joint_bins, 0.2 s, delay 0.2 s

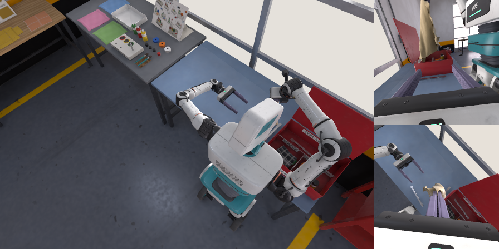R joints 155 7 -115 86 -35 69 26, 409 61 455, 30 23 -93, 62 -78 0, 2. L joints 42 71 -61 80 164 -82 -109, 412 255 191, -3 -99 -11, -100 3 0, 100. Torso joints 399. Base. Camera -379 -138 1489, 30 39 -87, 69 -72 -8

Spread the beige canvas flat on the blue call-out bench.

128 128 128 128 128 128 128 1 128 128 128 128 128 128 128 199 128 128 128 128
